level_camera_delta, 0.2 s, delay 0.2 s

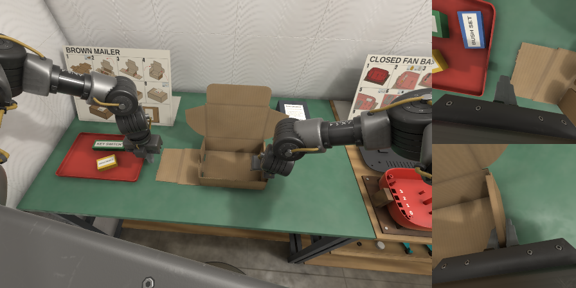R 171 663 384, 3 90 43, 100 0 -8, 9. L -235 646 406, 0 100 0, 100 0 -8, 0. Base. Head 14 54. Camera 694, 0 81 59, 100 0 0

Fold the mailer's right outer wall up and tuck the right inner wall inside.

R501522503501500500499 L501502504499500500501 E500500
